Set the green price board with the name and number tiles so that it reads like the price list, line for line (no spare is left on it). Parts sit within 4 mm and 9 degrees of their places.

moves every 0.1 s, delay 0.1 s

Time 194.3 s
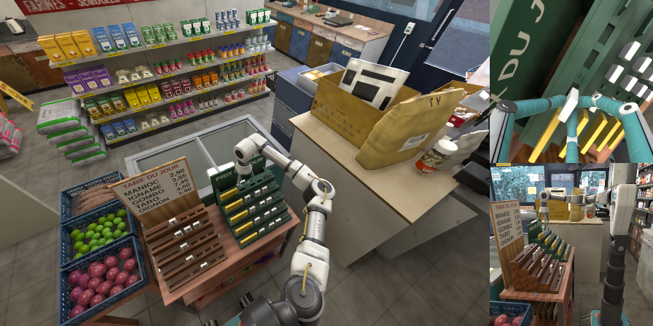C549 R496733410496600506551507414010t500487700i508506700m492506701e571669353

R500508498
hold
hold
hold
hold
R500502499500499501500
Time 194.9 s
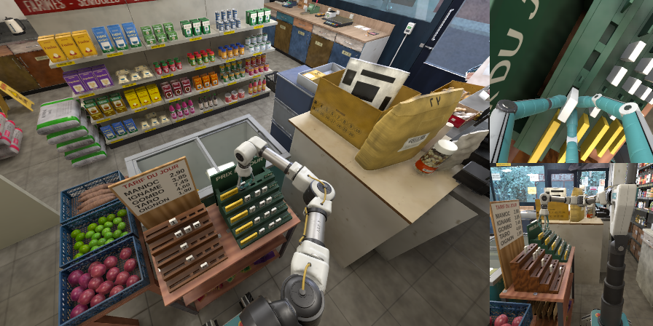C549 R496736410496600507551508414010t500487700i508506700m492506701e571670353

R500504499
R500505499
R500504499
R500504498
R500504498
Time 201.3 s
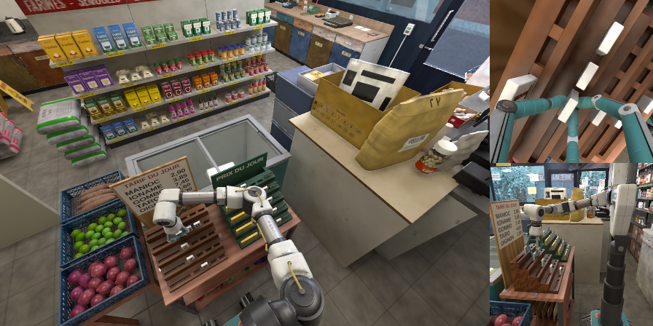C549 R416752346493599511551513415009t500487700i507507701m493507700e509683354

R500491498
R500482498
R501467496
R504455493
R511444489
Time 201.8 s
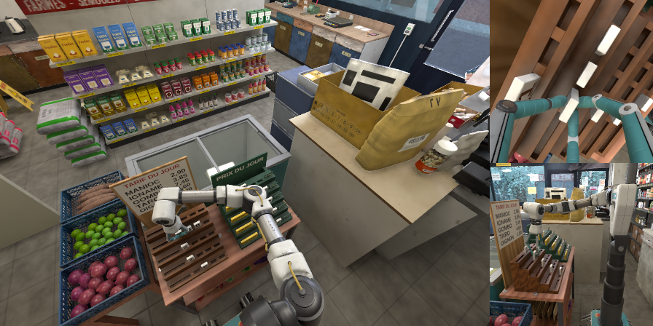C549 R416746346493599511551513415009t500488700i508507701m493507700e509679355

R518439487
R525436495
R531439508500500499500e526465511
R540453523499500499500e540466512
R548469533e551475511
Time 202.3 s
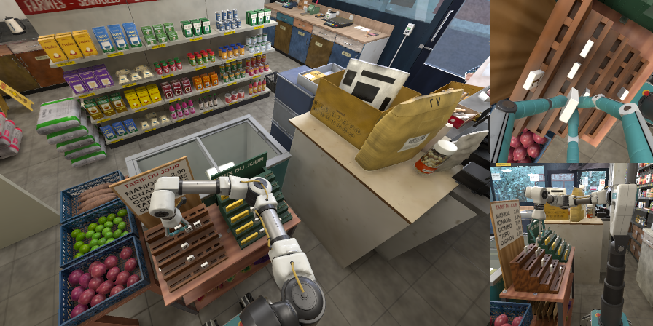C549 R425723345493599511551513415009t500488700i508507701m493507700e516666359

R555484539e561486509
R558492542499500499500e561496505
R559496544499500499500e563498502
R559497544e562499499
R559498543499500499500
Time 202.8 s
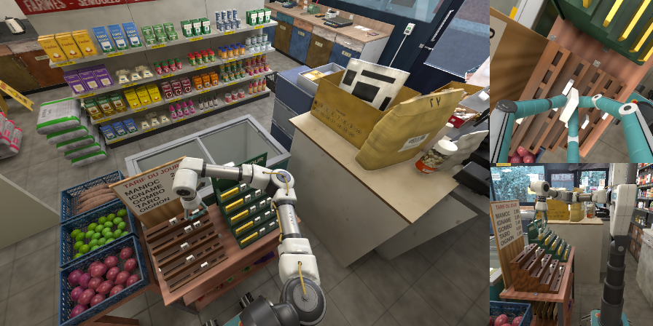C549 R444718359493599510551512415009t500488700i508507701m493507700e535663361

R559498543
R559497543
R559498544500500499500
R559498544
R559498544499500499500
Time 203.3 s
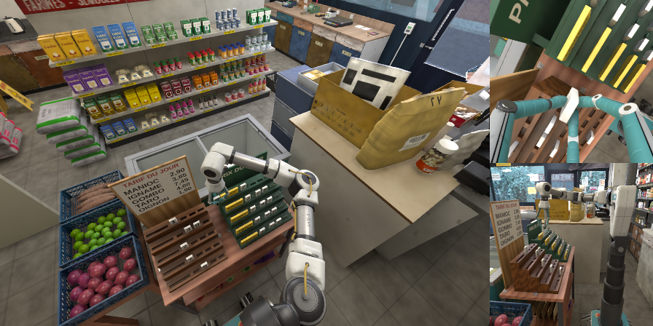C549 R467716377494599508551510415009t500488700i508507701m493507700e557662358

R559498544
R559498544
R559498543500500499500
R559498543e531495486
R558502543
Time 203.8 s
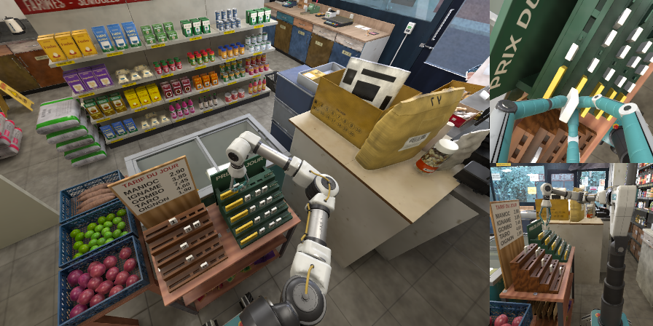C549 R490716395494600507551509415009t500488700i508507701m493507700e573661353

R555508543500500499500
R542520542
R528529540
R513535532
R504536522
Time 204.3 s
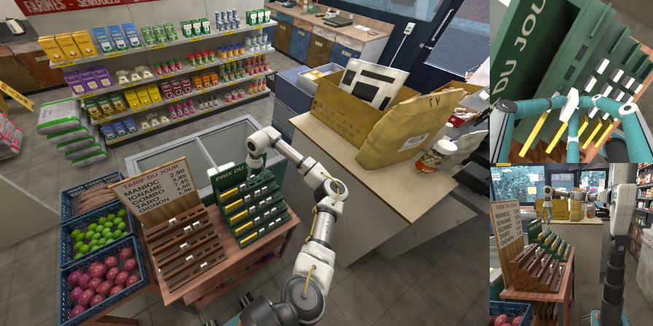C549 R509722413495600506551508415009t500488700i508507701m493507700e579663350

R500532511
R500526503
R499516500
hold
hold
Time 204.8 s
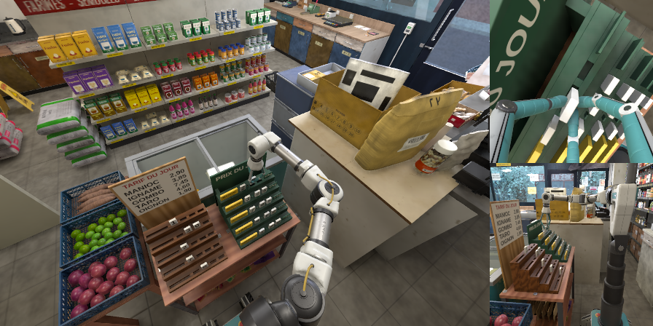C549 R510735419496600506551508415009t500488700i508507701m493507700e577667351

hold
R500499498
hold
hold
R499500499498502498500
R498501499497504497500
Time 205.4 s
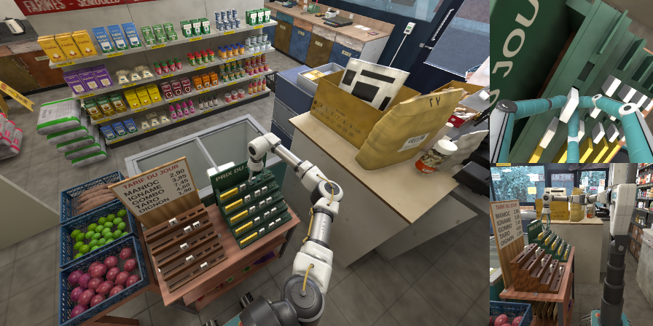C549 R510736419496600507551508415009t500488700i508507701m493507700e577668351

R498502499
R499503500
R500503499
R500503498
R499503498
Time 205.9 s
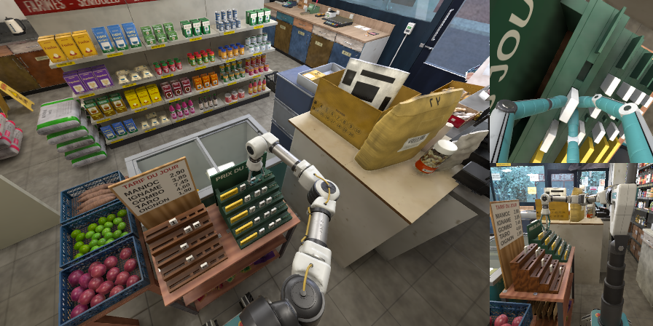C549 R510738419498600504548504413009t500488700i508507701m493507700e574668352

R499503498
R499505498
R500506498
R500507498
R500507499
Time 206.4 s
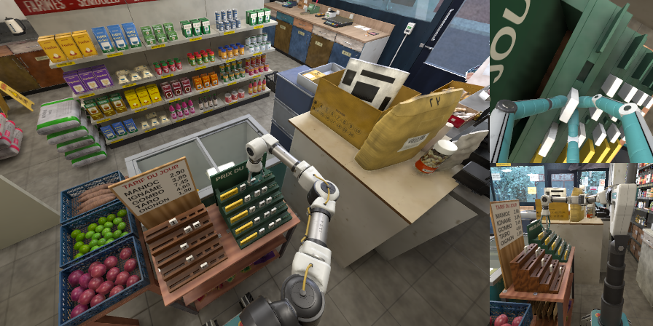C549 R510740419498600504548504413009t500488700i508507701m493507700e574669352

hold
R499502498
hold
hold
hold
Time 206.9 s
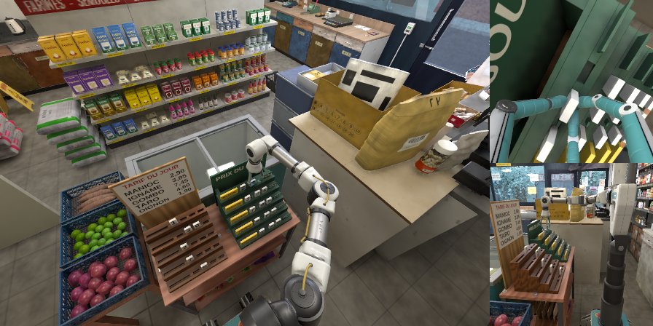C549 R510742419498600504548504413009t500488700i508507701m493507700e574670352

Rt500501500i500498499m499498500
Ri500499500m500499500
Rt500500499i500499500m499500500
Rt500500499i501500500
Rt500499500i501501500m499500500
Rt500498500i502501500m498501500
R500498499t500495500i506503499m493503499
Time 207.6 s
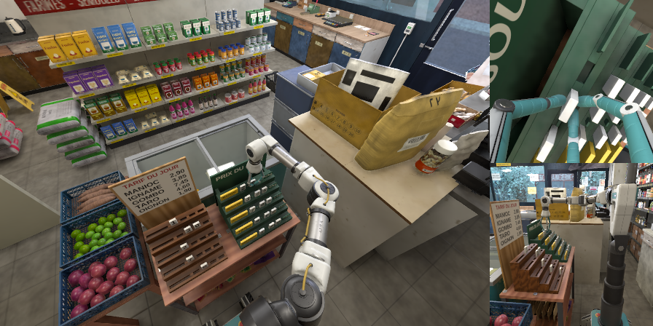C549 R510742419498600504548504413014t500485700i510508701m492508701e574670352

R500496499t500492500i509503499m490504499
R500488498t500495500i507502499m493502499
R498477497t500500499i503500500m497500500
R491467491t500502500i500500499
R481462482m500499500
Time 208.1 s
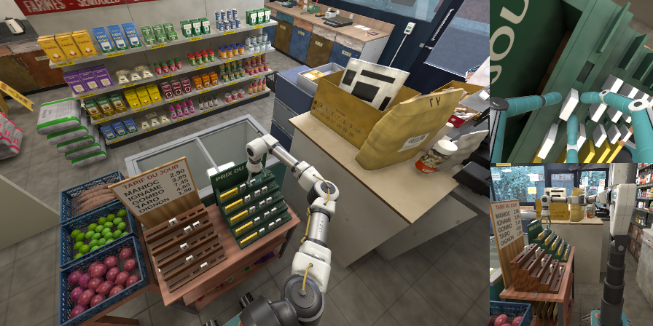C549 R510739419498600504548504413030t500478700i518511700m483511700e574669352

R469470469
R458482458501499500500
R451495451501499501500i500499500
R447501450
R446505450501499501500e484505506
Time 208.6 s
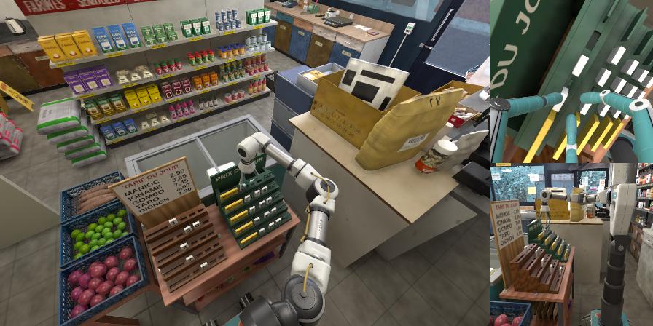C549 R498730408498600505549506413029t500479700i518511699m482511700e572666353

R444506450501499501500e478504508
R444506450502499501500
R443506450
R444506450502500502500
R444506450
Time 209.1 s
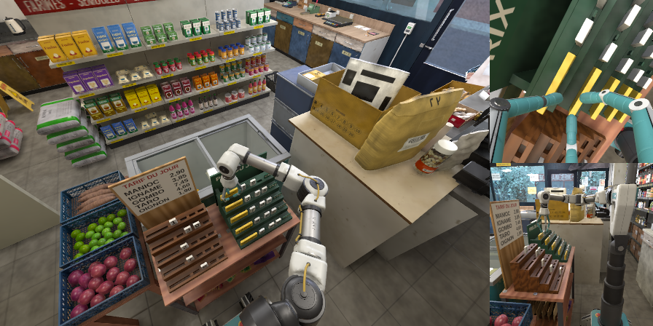C549 R477732389497600507550508414028t500479700i518510699m482511700e563668356

R444506451501499502500
R444507451501499502500
R443508452
R443509454502499501500
R446515460
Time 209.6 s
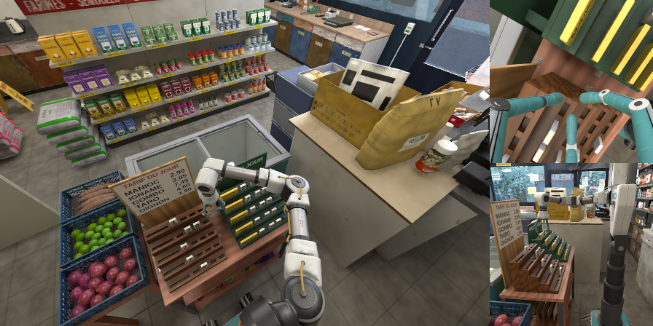C549 R455735370495599509550511414028t500479700i518510699m482511700e546671359

R451523468502499501500
R464531478
R478535486
R490534492
R496529496500500501500
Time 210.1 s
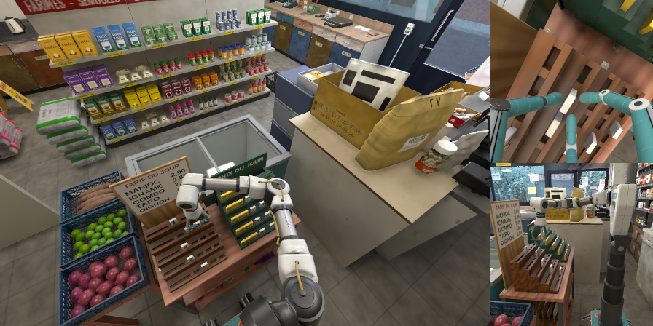C549 R438746359494599511551513415028t500479700i518510699m482511700e530678359

R499518498
hold
hold
hold
hold
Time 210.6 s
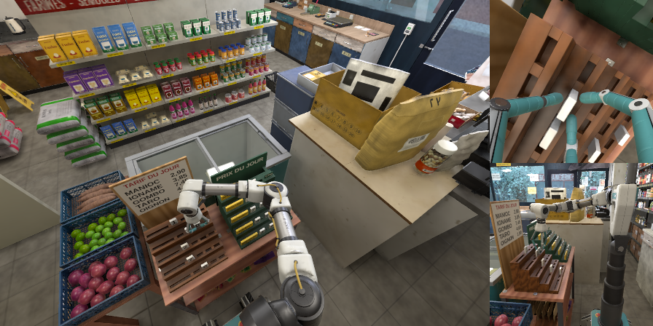C549 R437752358493599511551513415028t500479700i518510699m482511700e530681358

Rt500510500i491495501m510494500
hold
Ri492496500
Rt500506498i492495498m507495499
R499500499t500509497i488492496m510492497
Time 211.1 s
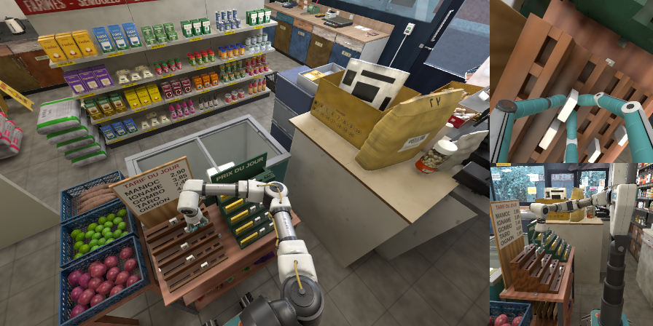C549 R437752358493599511551513415015t500486701i511507701m489507701e530681359

Rt500512496i486490495m512490496
Rt500515495i485489494m514488495
Rt500517494i486488493m514487493
Rt500519493i488487493m513487493
hold
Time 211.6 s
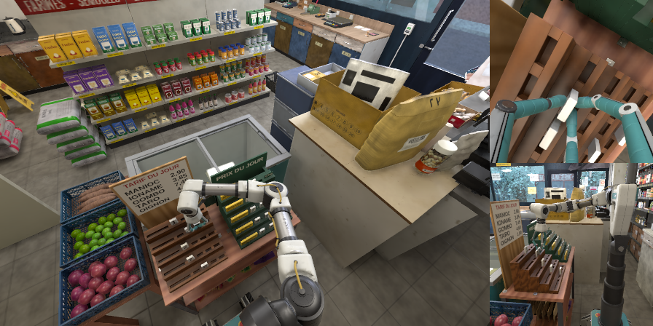C549 R437752358493599511551513415009t500486700i507506700m492506701e530681359

hold
R500491498
R500482499
R502468499
R507457501e507477505
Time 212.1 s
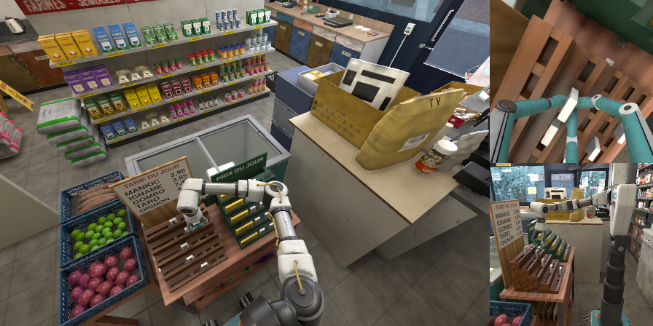C549 R437750358493599511551513415009t500487700i507506700m492506700e530680358

R519450507
R532450514499500499500
R544460524
R551471533
R554480540
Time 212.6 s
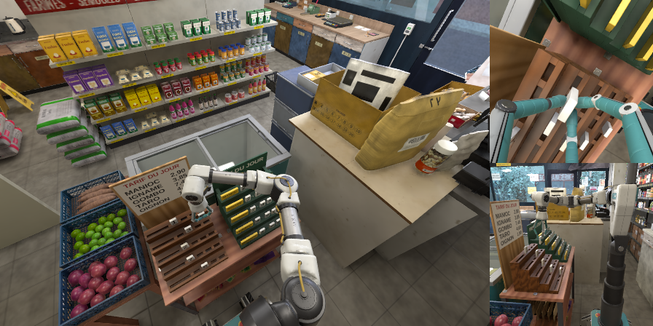C549 R447732364494599510551512415009t500487700i507506700m492506700e538671361

R556484542499500499500
R557487543499500499500
R557487543499500499500
R557488544499500499500
R557488544499500499500
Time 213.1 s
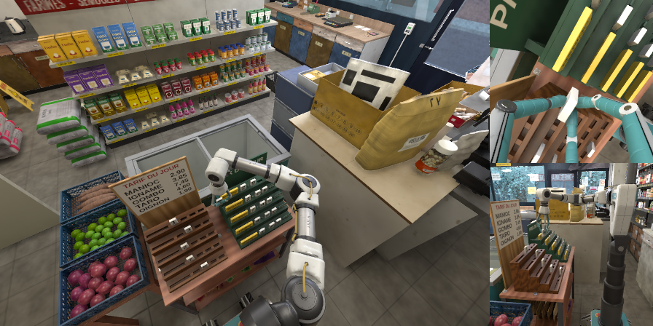C549 R469727381494599509551511415009t500487700i507506700m492506700e558667358

R556487543499500499500
R556487543499500499500
R556487543
R557488544499500499500
R557487544
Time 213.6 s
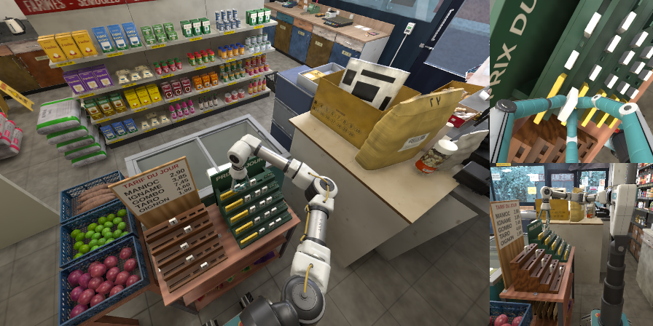C549 R491722399495600507551509414009t500487700i507506700m492506700e572665354

R557488544
R556490543500500499500
R555495542e511493495
R547509538500500499500
R536522533500500499500
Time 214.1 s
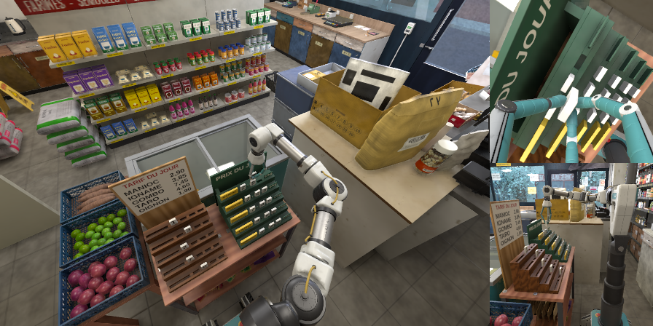C549 R513719417496600506551507414009t500487700i507506700m492506700e578662350

R523532524
R511536515
R505532507
R501525501
R500516499
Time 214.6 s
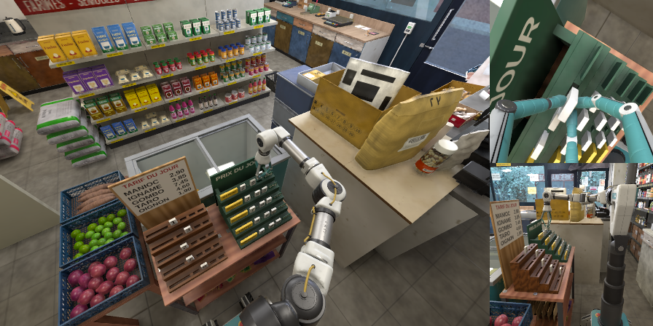C549 R521732425496600505551506414009t500487700i507506700m492506700e578665350

hold
hold
R500500498
hold
hold
R500502498499500501500
